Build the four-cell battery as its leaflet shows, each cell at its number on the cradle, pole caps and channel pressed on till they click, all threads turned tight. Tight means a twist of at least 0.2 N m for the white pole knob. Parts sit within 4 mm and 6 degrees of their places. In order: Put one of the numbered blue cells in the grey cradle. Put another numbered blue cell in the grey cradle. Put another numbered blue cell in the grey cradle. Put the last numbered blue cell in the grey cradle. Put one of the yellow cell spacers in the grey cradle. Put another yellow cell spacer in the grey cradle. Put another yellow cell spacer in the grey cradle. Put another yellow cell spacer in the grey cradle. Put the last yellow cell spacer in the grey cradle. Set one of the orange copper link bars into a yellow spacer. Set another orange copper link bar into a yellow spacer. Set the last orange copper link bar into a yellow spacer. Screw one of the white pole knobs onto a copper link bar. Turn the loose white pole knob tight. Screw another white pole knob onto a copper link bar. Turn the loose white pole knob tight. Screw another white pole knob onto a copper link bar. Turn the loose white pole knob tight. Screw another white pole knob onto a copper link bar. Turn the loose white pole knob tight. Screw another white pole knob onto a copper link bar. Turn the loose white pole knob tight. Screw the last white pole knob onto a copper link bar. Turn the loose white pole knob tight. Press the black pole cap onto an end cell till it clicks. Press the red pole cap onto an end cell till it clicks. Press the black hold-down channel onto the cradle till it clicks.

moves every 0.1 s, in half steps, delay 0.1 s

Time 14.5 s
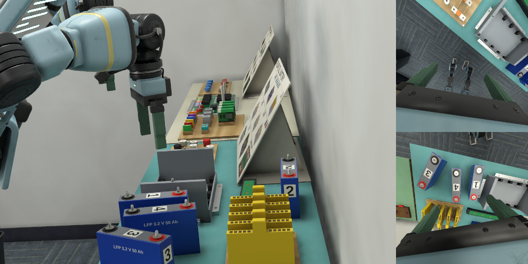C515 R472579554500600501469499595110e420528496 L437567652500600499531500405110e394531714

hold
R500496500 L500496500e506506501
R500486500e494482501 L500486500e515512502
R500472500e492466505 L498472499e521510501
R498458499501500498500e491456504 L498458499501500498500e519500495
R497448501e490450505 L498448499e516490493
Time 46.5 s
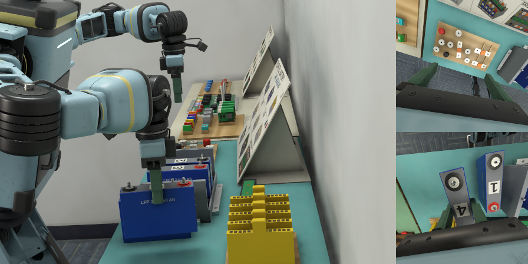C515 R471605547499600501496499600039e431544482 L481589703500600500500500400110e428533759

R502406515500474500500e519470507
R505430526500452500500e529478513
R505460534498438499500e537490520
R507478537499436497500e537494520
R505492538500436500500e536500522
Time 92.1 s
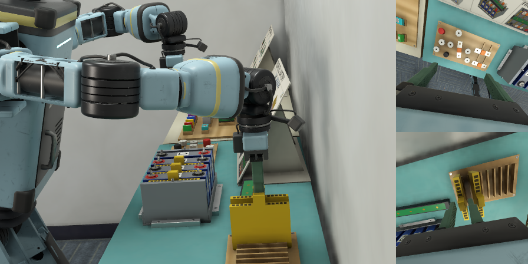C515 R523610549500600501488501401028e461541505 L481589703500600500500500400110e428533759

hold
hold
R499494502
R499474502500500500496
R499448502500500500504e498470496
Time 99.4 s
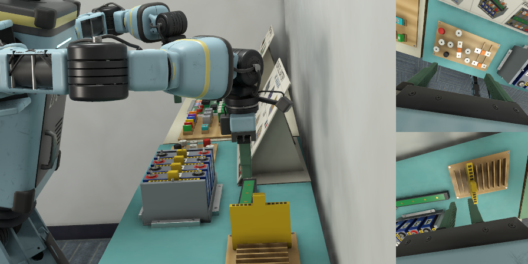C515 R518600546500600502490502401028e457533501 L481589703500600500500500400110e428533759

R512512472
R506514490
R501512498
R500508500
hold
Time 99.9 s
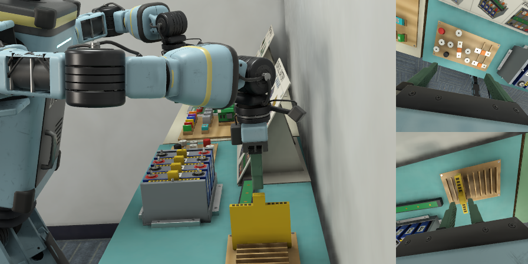C515 R522603538500600501490501401028e456535500 L481589703500600500500500400110e428533759

R500502500
hold
hold
hold
R502516501
R502532501500502500500
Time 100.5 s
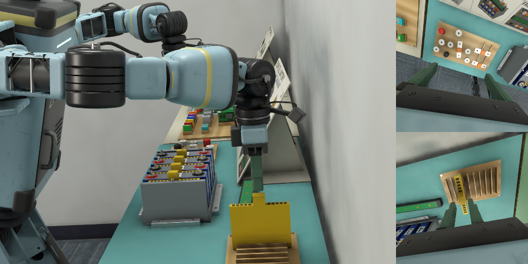C515 R522604538500600501490501401028e456535500 L481589703500600500500500400110e428533759

R500532500
R500520500e503500502
R500508500e502496501
R500504500
hold
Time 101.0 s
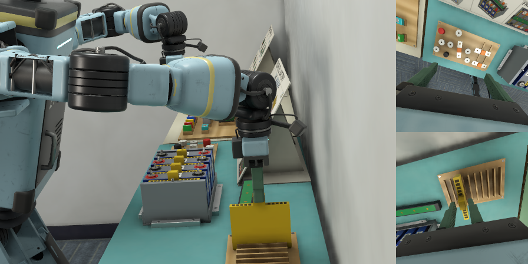C515 R522610539500600501489501401028e457537500 L481589703500600500500500400110e428533759

R500504500
hold
R500500500500500500481
hold
hold
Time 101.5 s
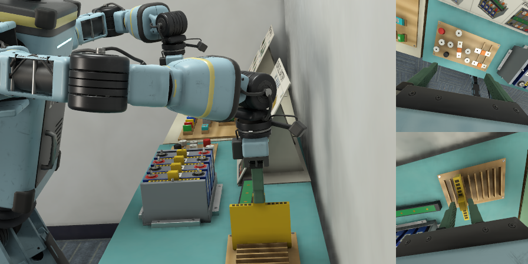C515 R522610539500600501489501401021e457537500 L481589703500600500500500400110e428533759

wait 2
R500500500500500500496
R500486500500500500504
R500464500
R498436508
R493414519
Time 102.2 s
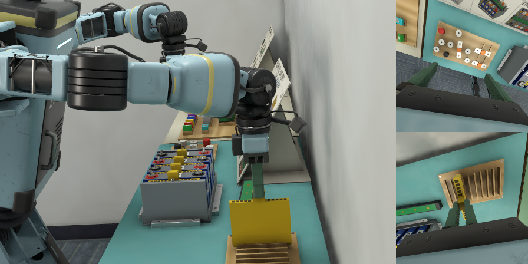C515 R522607538500600501489501401013e457536500 L481589703500600500500500400110e428533759

R486408538e501458506
R477422561e505462510
R472434577e513466520
R469442582e518470525
R469442584e521468531
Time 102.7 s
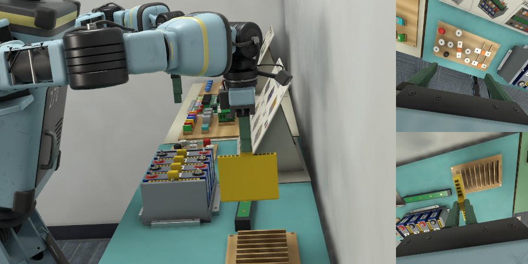C515 R517586551500600501489501401013e458527502 L481590703500600500500500400110e428533759

R467450588
R467456592500500500500
R466468594
R466478597e529476553
R465488598
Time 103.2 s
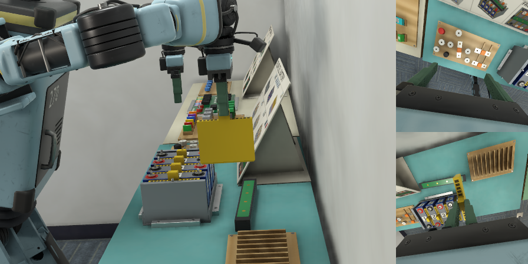C515 R508573575500600501489501401013e464520512 L481589703500600500500500400110e428533759

R463496599
R463498599
R464498600e528490573
R464498600e523482580
R464498600
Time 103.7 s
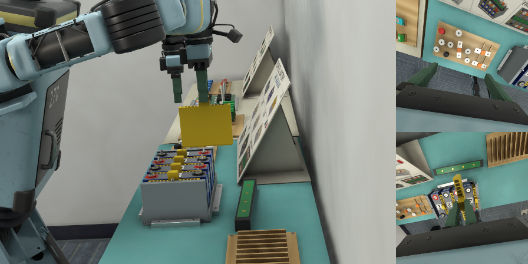C515 R498571602499600501489501401013e472516530 L481589703500600500500500400110e428533759

R464498600
R464498600
R463498599e507490589
R465508596
R468526586
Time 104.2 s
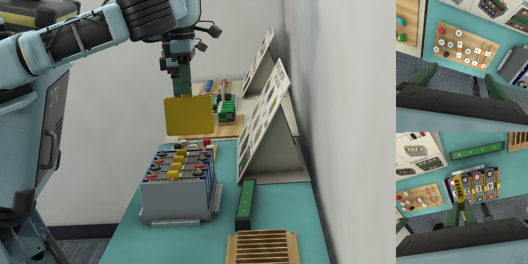C515 R488571629499600501489501401013e475514553 L481589703500600500500500400110e428533759

R477542564
R490546531
R498536508
R500524500
R500514500
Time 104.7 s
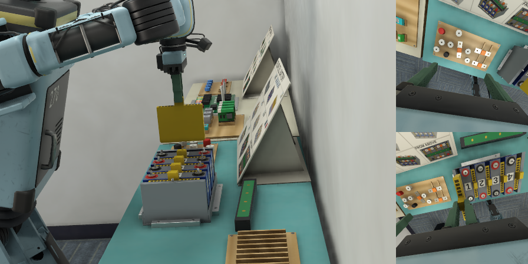C515 R483580643499600501489501401013e476519566 L481589703500600500500500400110e428533759

R500508500
R500504500
hold
R500502500
hold
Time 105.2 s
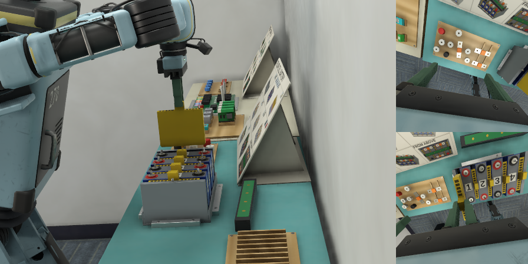C515 R483582643499600502489501401013e477520566 L481589703500600500500500400110e428533759

hold
hold
R501510498e500498500
R501520498
R500524500
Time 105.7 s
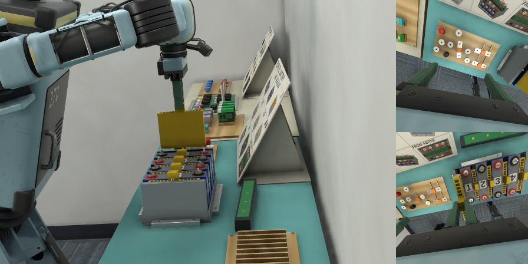C515 R483584643499600501489501401013e477520566 L481589703500600500500500400110e428533759

R500528500
R500542500
R500556500
R500564500
R503566499e501532506
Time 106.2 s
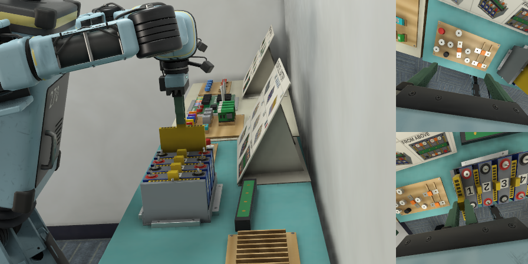C515 R483595643499600502489501401013e477526567 L481589703500600500500500400110e428533759

R502562501e500528507
R500554500e501526506
R498542499e502524504
R500526500e501516503
R500512500e499506502
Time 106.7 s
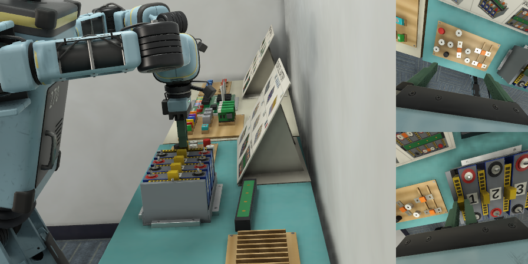C515 R483610643499600501489501401013e478534568 L481589703500600500500500400110e428533759

hold
hold
R500500500500500500511
R500498500
hold
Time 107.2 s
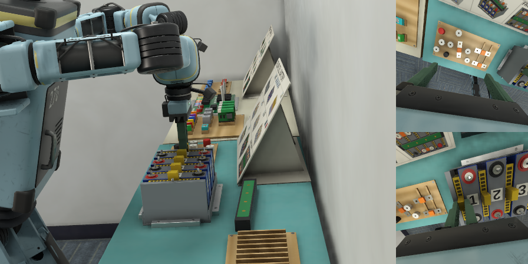C515 R483611643499600501489501401022e478535568 L481589703500600500500500400110e428533759

R501494498
R500476496
R500456488
R499450460
R497456428e501464426
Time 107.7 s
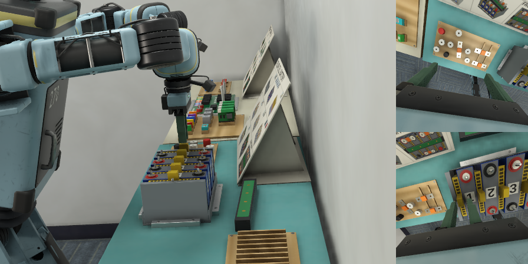C515 R483604641499600502489501401024e478532567 L481589703500600500500500400110e428533759

R498470405e498470407
R497482397e493480401
R497490395e486486400
R497488397
R497490397497500501500
